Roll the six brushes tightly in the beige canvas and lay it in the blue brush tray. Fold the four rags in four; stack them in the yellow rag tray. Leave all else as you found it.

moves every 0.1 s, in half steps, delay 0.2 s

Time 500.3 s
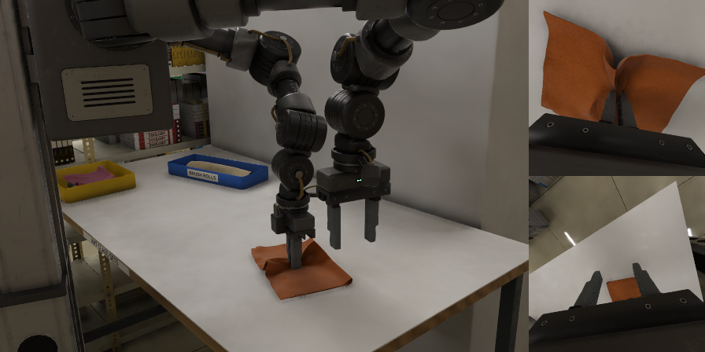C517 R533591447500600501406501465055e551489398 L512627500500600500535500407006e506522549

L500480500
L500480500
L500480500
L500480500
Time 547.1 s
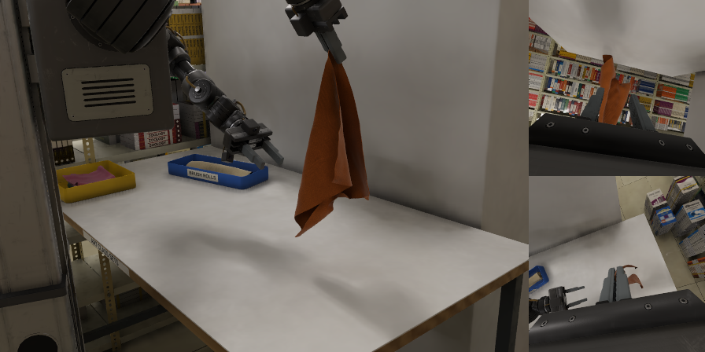C517 R536520503547582532553503416002e519424437 L502580539554542427581500559044e428516627

R501500504508470491500
R501500504507472489500
R501500504508472491500
R501498504508470491500
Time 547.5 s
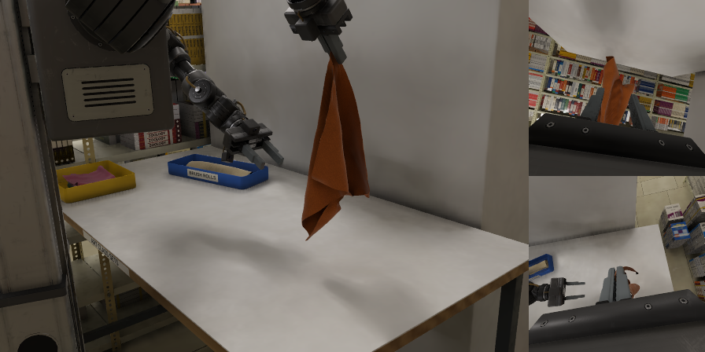C517 R536520504544577546570503428002e525427430 L502580539554542427581500559044e428516627

R501500504508470491500
R501500502507476492500
R501500502504484495500
R498500501503488498500
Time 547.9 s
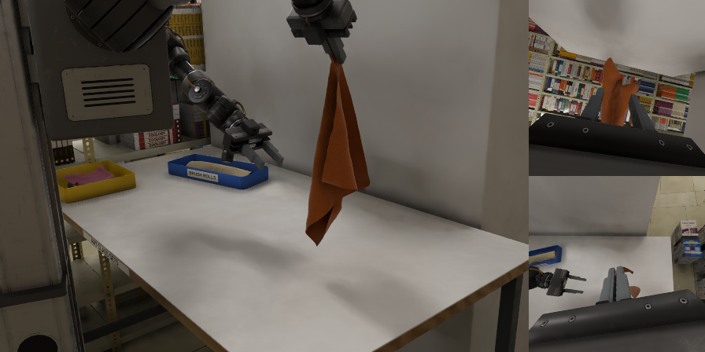C517 R536520505539572557582501443002e532433421 L502580539554542427581500559044e428516627

R497498502503490498500
R498500501503488498500
R500500500502488499500
R502500499502486499500e511516471
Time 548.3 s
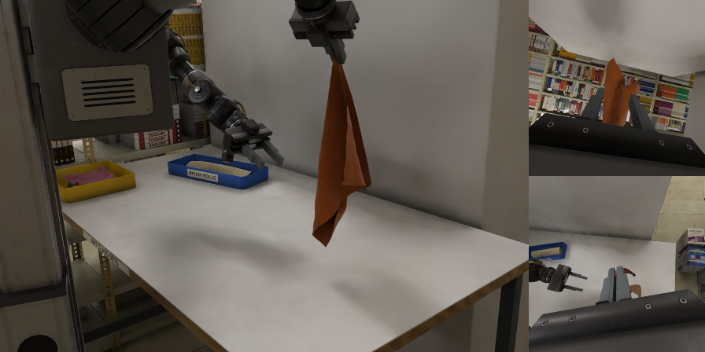C517 R536520505536570562587500450002e535438415 L502580539554542427581500559044e428516627

R500498497504488499500
R499500498503490498500
R498500501502492499500
R498500501
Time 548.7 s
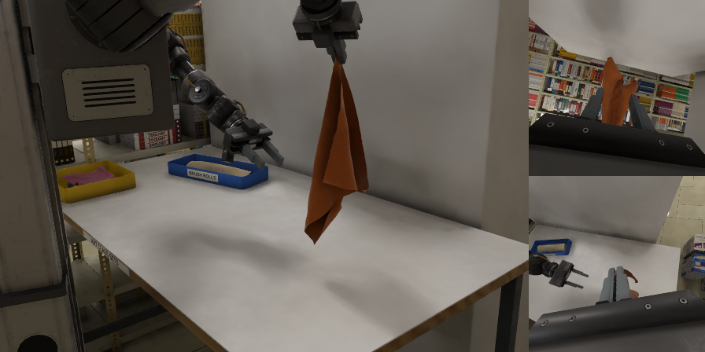C517 R537520505531568566591500457002e537441410 L502580539554542427581500559044e428516627

hold
hold
hold
hold
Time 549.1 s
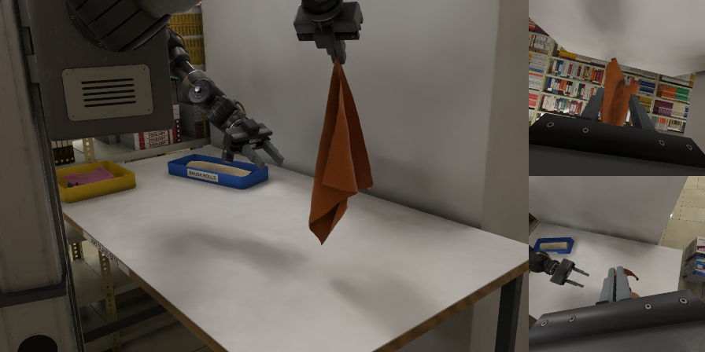C517 R536520505529568567592500460002e538443408 L502580539554542427581500559044e428516627

hold
R502500499
hold
hold
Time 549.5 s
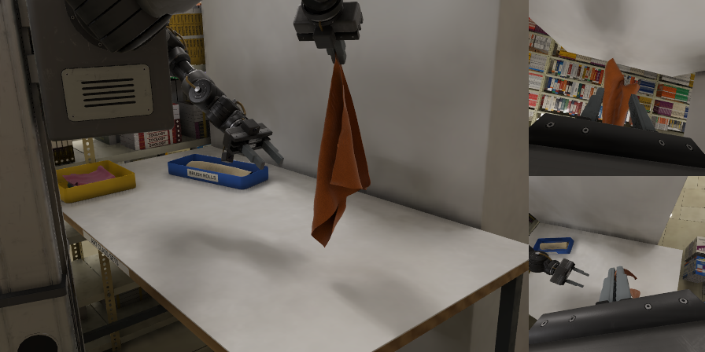C517 R536520505529568567592500460002e538443408 L502580539554542427581500559044e428516627

R499500498
hold
hold
hold
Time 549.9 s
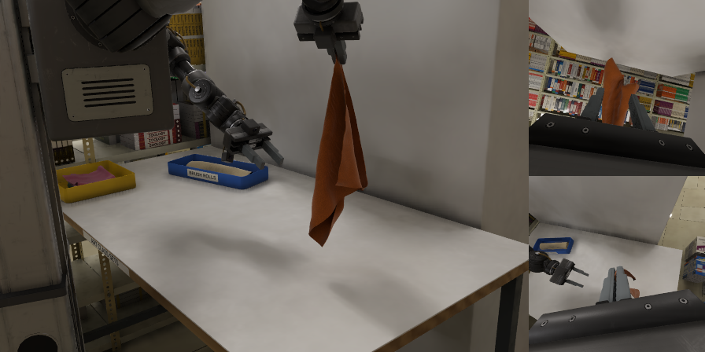C517 R537520505529568567592500460002e538443408 L502580539554542427581500559044e428516627

hold
hold
hold
hold
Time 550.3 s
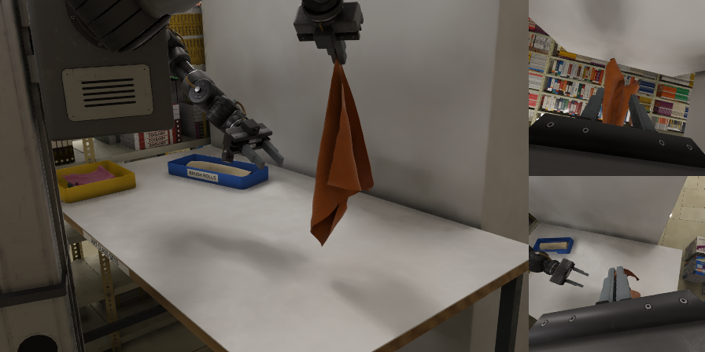C517 R537520505529568567592500460002e538443408 L502580539554542427581500559044e428516627

hold
hold
hold
hold
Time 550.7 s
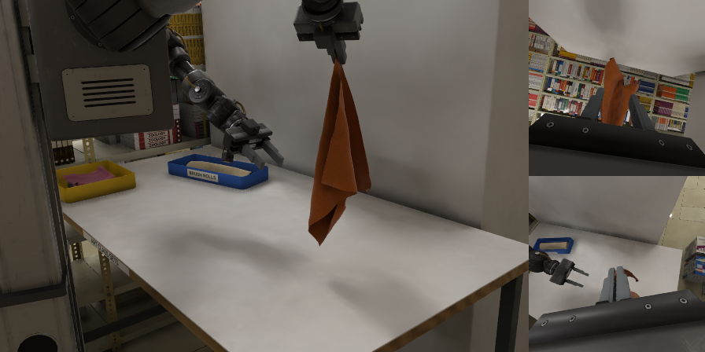C517 R537520505529568567592500460002e538443408 L502580539554542427581500559044e428516627

hold
hold
hold
hold
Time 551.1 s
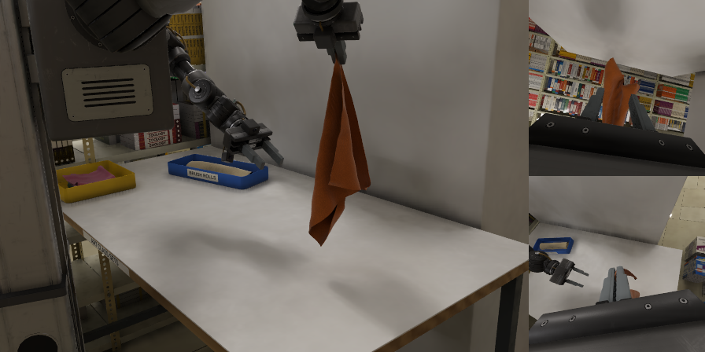C517 R537520505529568567592500460002e538443408 L502580539554542427581500559044e428516627

hold
hold
hold
hold
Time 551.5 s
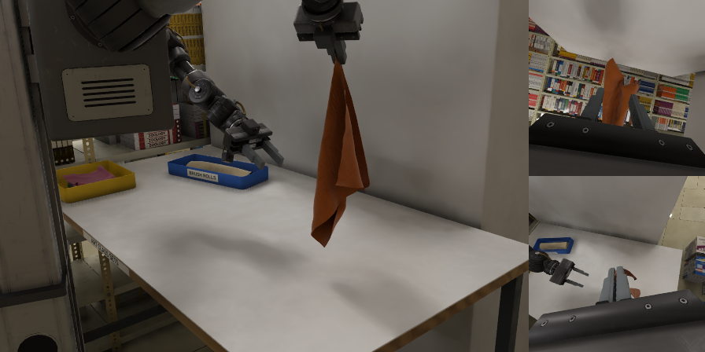C517 R537520505529568567592500460002e538443408 L502580539554542427581500559044e428516627

hold
hold
hold
hold
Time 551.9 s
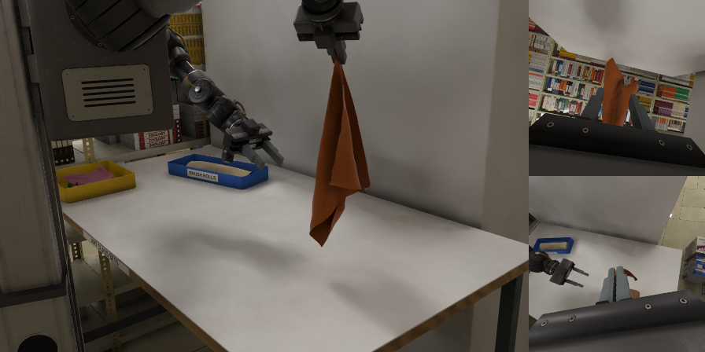C517 R537520505529568567592500460002e538443408 L502580539554542427581500559044e428516627

hold
hold
hold
hold
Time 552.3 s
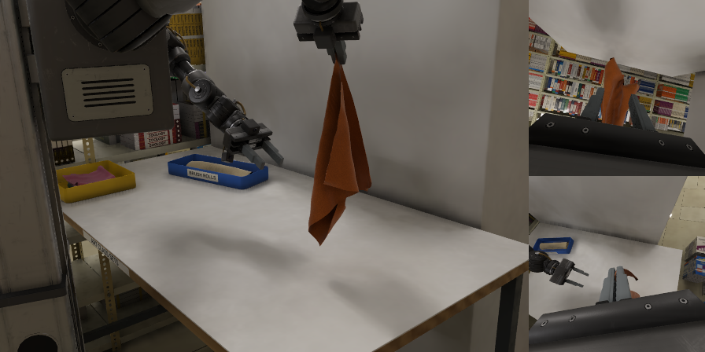C517 R537520505529568567592500460002e538443408 L502580539554542427581500559044e428516627

hold
hold
hold
hold
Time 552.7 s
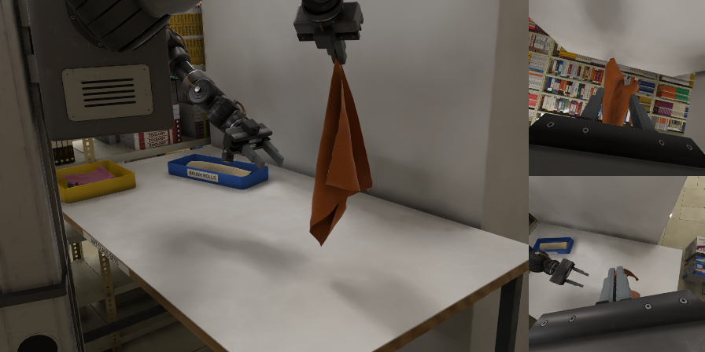C517 R537520505529568567592500460002e538443408 L502580539554542427581500559044e428516627

hold
hold
hold
hold
